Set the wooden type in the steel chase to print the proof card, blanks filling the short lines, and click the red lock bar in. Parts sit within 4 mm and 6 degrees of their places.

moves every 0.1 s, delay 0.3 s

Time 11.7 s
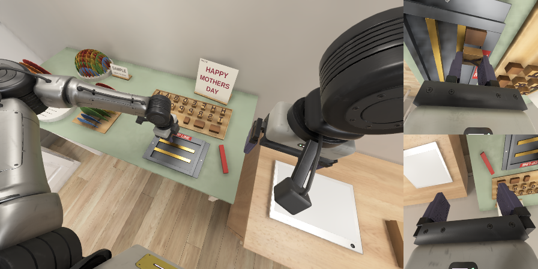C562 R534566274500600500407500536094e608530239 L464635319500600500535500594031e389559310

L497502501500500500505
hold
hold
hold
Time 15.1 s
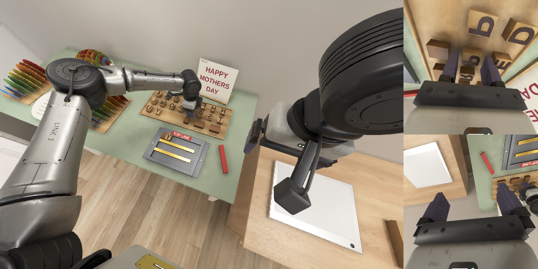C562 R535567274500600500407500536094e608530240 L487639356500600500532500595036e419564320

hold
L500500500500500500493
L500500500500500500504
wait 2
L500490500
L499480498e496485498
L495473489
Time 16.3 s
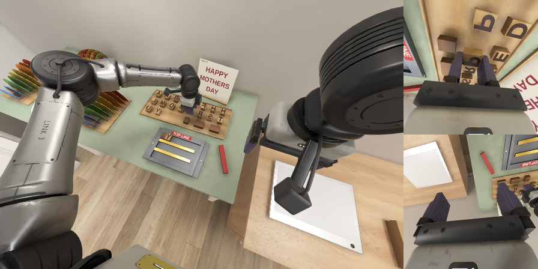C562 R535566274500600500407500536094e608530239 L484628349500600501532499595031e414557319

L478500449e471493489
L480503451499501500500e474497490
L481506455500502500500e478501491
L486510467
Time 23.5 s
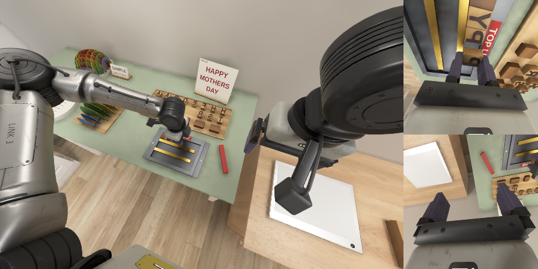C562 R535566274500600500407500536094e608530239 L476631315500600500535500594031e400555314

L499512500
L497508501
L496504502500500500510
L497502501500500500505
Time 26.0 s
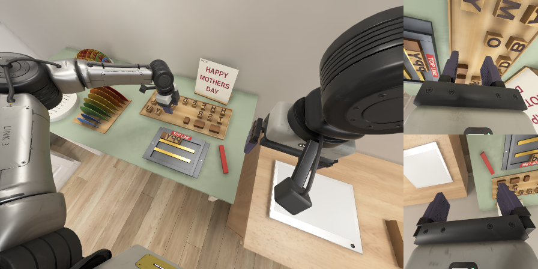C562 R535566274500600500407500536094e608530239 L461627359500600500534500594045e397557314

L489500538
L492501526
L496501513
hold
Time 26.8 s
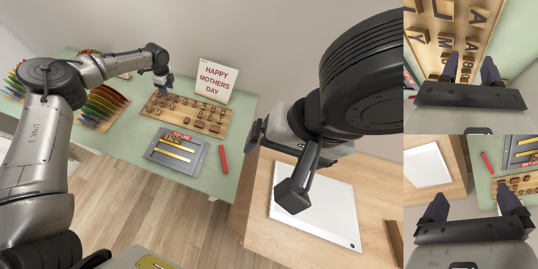C562 R535566274500600500407500536094e608530240 L455627382500600500534500594045e407562318

L501526500
L500523500500501500480
L500517500e503506500
L500508500500500500500
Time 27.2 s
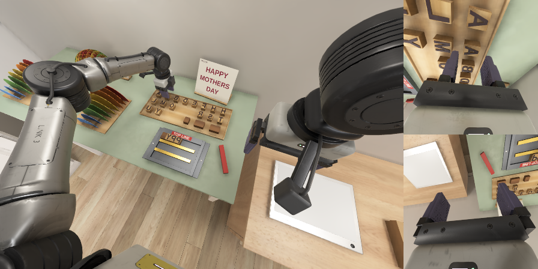C562 R535566274500600500407500536094e608530240 L455635382500600500534500594045e408565318

L500503500
hold
hold
hold
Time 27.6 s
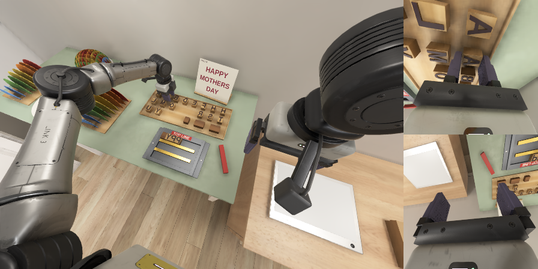C562 R535566274500600500407500536094e608530239 L455639382500600500534500594032e409567319

L500501500500500500493
L500501500500500500504
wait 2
L501491500
L501481498
L504473490
L508473479
L513481465e483480493
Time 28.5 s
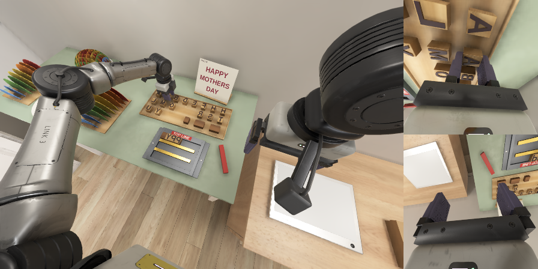C562 R535566274500600500407500536094e608530240 L455635381500600500534500594031e409565318

L517491455
L519498450
L520500450
L520500450e493492496
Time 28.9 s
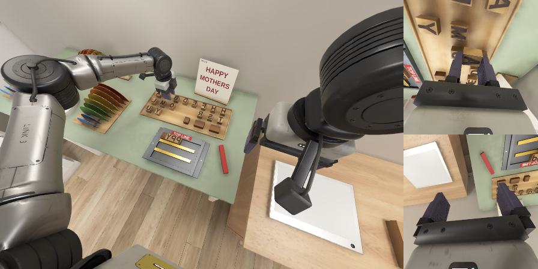C562 R535566274500600500407500536094e608530239 L461627366500600501534499594031e402558316

L520500450e495493497
L519500450e500494499
L519501450e502494500
L520501450e505493501
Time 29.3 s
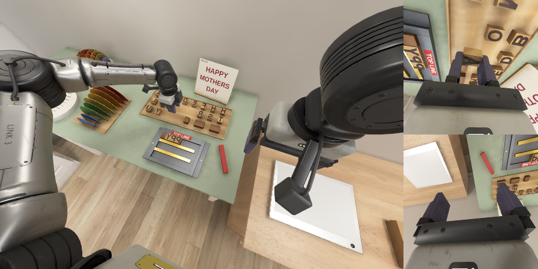C562 R535566274500600500407500536094e608530239 L468626348500600501534499594031e398555314

L520500451
L519503453
L517506457
L512510469
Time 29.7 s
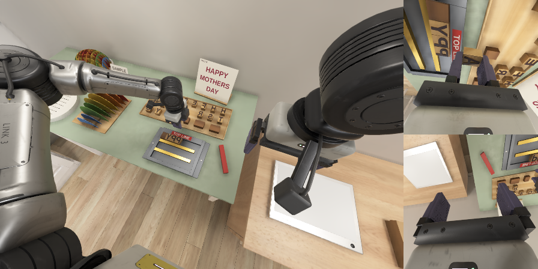C562 R535566274500600500407500536094e608530239 L477627324500600501534500594031e400552314

L507512482
L503509492
hold
hold
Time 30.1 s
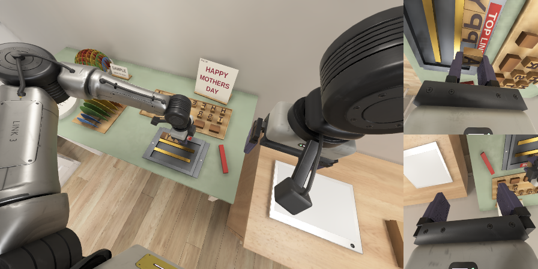C562 R535566274500600500407500536094e608530239 L481630313500600500534500594031e405554316

hold
L499507501
L499514501
L499516500e503506502
L499513500e503504502
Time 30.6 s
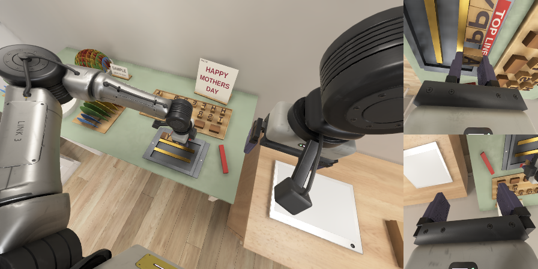C562 R535566274500600500407500536094e608530239 L481632313500600500534500594031e406555316

L497508501
L496505502500501500510
L497502502500501500505
hold
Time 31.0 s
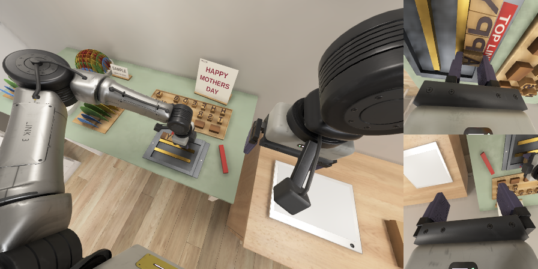C562 R535567274500600500407500536094e608531240 L481639313500600500534500594031e407558317

hold
L500500500
hold
hold
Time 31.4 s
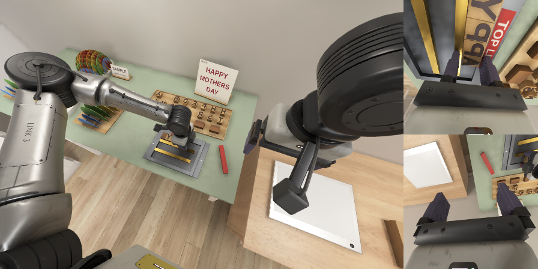C562 R535567274500600500407500536094e608531240 L480639313500600500535500594036e406558317

hold
L500489500
L502479502
L509474512
L518477524500499500509
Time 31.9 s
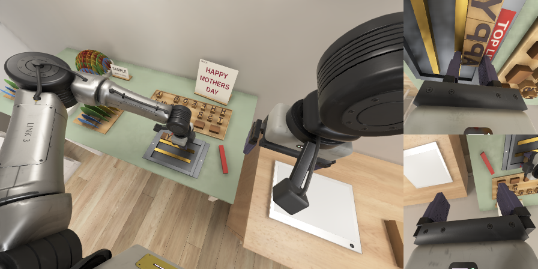C562 R535567274500600500407500536094e608531240 L480638313500600500535500594036e406558317

L527484535e525494505
L533493542e532499507
L535499545e538505508
L535500545e538507507
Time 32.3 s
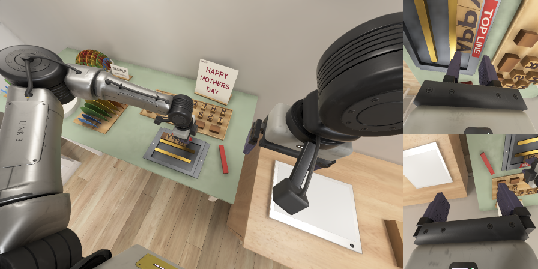C562 R535567274500600500407500536094e608531240 L485629320500600500534500594037e410553317

L534501545e541510506
L534501545e542511504
L533501543501499500500e543512502
L532500541e544513500
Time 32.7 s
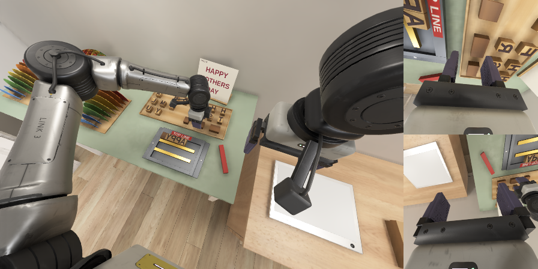C562 R535566274500600500407500536094e608530239 L499627338500600499534501594045e426555320

L525500533e536511498
L517501523
L508501511
L502501504
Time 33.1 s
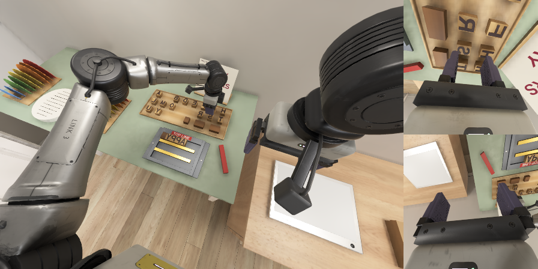C562 R535567274500600500407500536094e608530240 L513627356500600499534501594045e444561320

hold
hold
L500510499
L501520499
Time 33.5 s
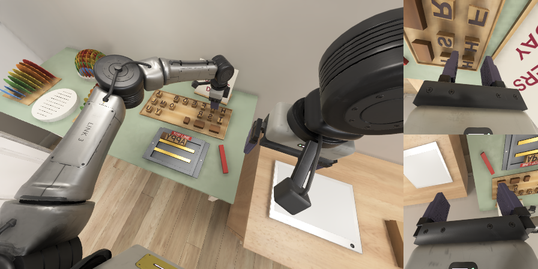C562 R535567274500600500407500536094e608530240 L516627360500600500534500594045e448562320

L500526499
L500523500500500499480
L500516500
L500508500
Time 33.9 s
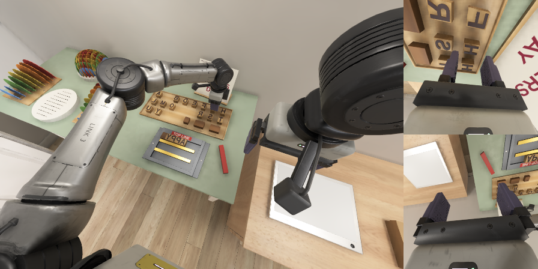C562 R535567274500600500407500536094e608530239 L516633360500600500534500594045e448566320

hold
L500502500
hold
hold
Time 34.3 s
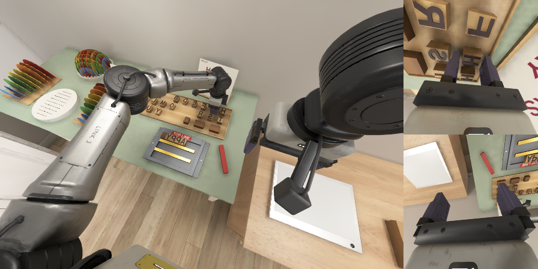C562 R535567274500600500407500536094e608530240 L516639360500600500534500594032e448569320

L500501500500500500493
L500501500500500500504
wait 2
L500490500
L498479498e494483500
L492472488
L485473476
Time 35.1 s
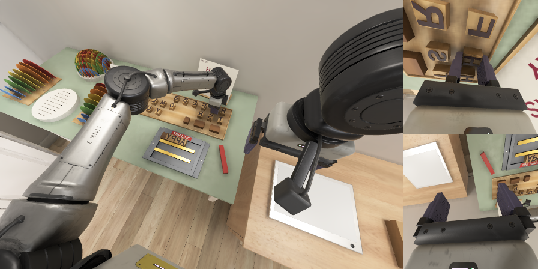C562 R535567274500600500407500536094e608530240 L516638360500600500534500594031e448568320

L478482463
L473492455e461482500
L471498450e461484498
L471500450499501501500e463486496
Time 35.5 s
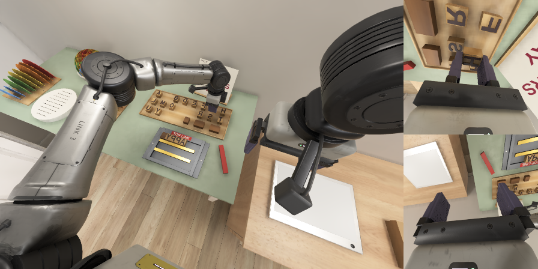C562 R535566274500600500407500536094e608530239 L511627351501600501534499594031e438558321

L471501450e466489495
L471501450
L472502452500500500500
L474505456
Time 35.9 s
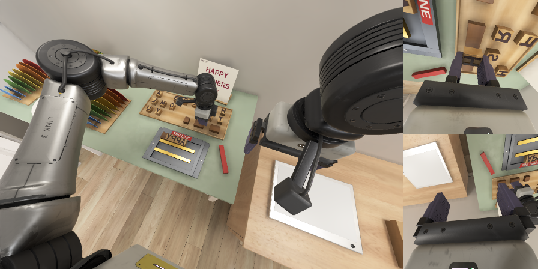C562 R535566274500600500407500536094e608530239 L499627330500600500534500594031e422552319

L480510467
L488513480e494502499
L495509491499501500500e500501500
L499503498e500500500
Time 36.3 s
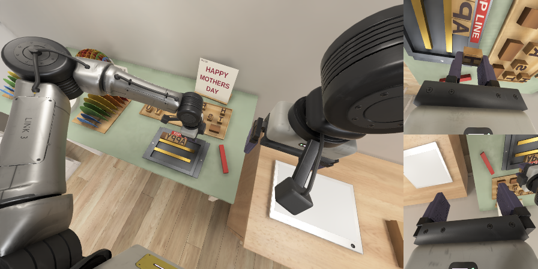C562 R535566274500600500407500536094e608530239 L488629313500600501534499594031e412552318

Le501501500
hold
L500501500
L500508500
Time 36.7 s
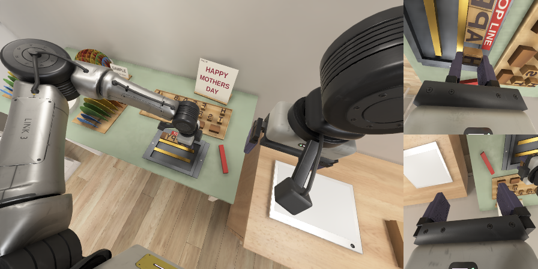C562 R535566274500600500407500536094e608530239 L487631311500600500535500594031e412552318

L500514500
L500515500
L499513500
L497508501
L496505502500500500510
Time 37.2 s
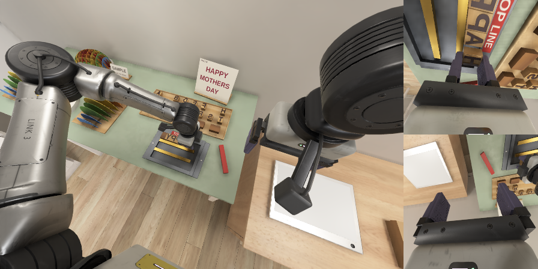C562 R535566274500600500407500536094e608530239 L487636311500600500535500594031e413555318

L497501502500499500505
L498501501
hold
hold
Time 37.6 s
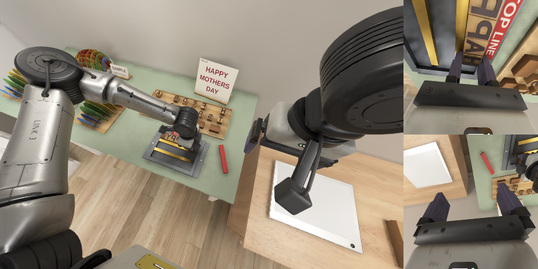C562 R535566274500600500407500536094e608530239 L486638311500600500535500594032e412556318

hold
hold
hold
L501490500
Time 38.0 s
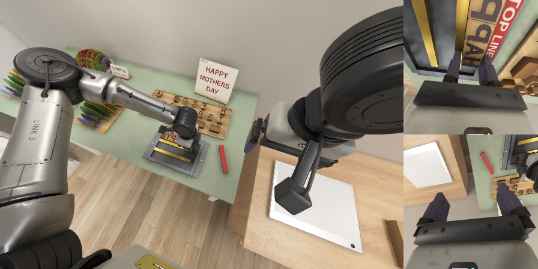C562 R535566274500600500407500536094e608530239 L485638311500600500534500594036e412557318

L500480502
L499475513
L497477525500500501509
L496484539
L495493548500499500500e497498499
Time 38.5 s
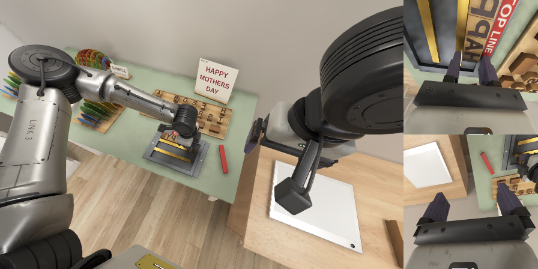C562 R535566274500600500407500536094e608530239 L485632313500600500534500594036e410553317

L495498551
L495499548
L496501538
L498501526
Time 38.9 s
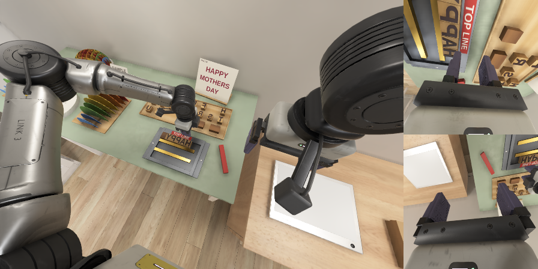C562 R535566274500600500407500536094e608530240 L484628329500600500534500594045e408553317

L499500513
L500500504
hold
hold
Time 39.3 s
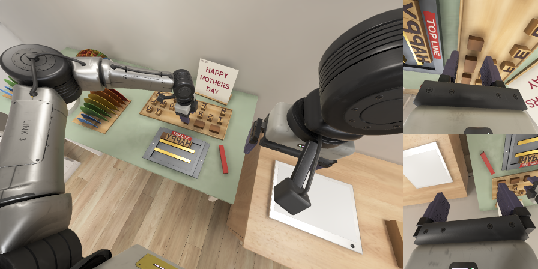C562 R535567274500600500407500536094e608530239 L482628343500600500534500594045e410555317

hold
L500510500
L500520499
L500525499500501500500e506511503
L500523500500501500480e505507502
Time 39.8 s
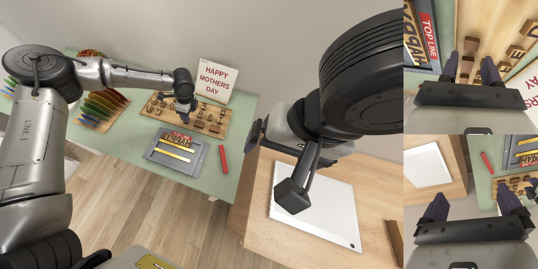C562 R535567274500600500407500536094e608530240 L482628343500600500534500594045e410555318

L500516500e505507502
L500509500
hold
hold
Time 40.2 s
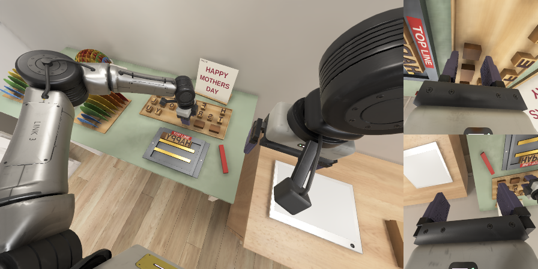C562 R535566274500600500407500536094e608530239 L482638343500600500535500594045e412559319

hold
L500501500500500500493
L500501500500500500504
hold
hold
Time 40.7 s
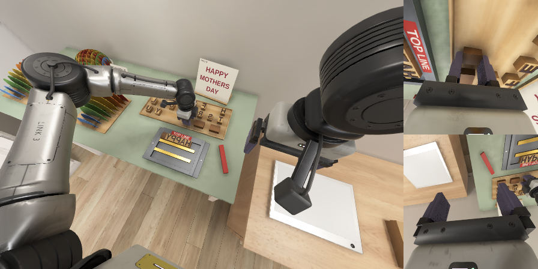C562 R535566274500600500407500536094e608530239 L482638343500600500535500594031e412560319

L500492500
L500483498
L502475492
L505474483
L509480470e499483497
L513489459
L514496453
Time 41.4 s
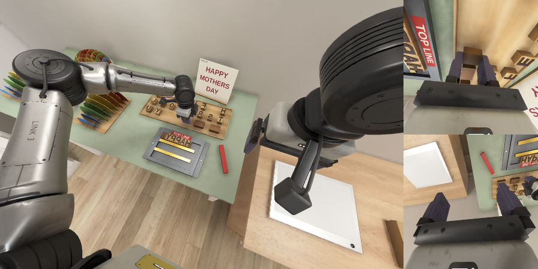C562 R535566274500600500407500536094e608530239 L483630340500600500535500594031e410555318

L514500453
L513503455
L512506460e516497503
L509510471
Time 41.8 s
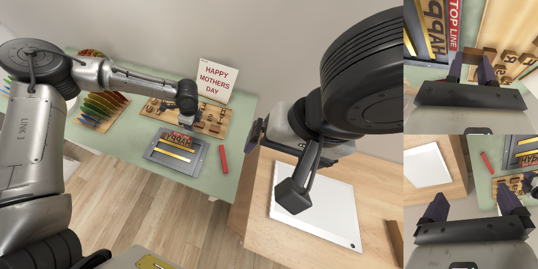C562 R535566274500600500407500536094e608530239 L488627324500600500534500594031e413551318

L505511484
L502509493
hold
hold
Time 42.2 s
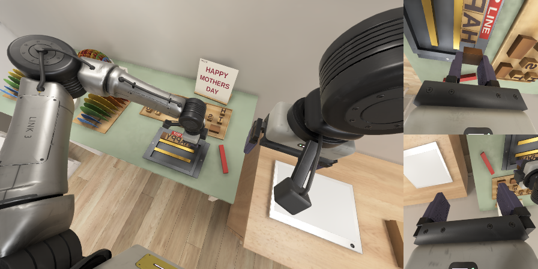C562 R535567274500600500407500536094e608530240 L492631309500600500534500594031e418552319

hold
L499507501
L499514501
L499516500
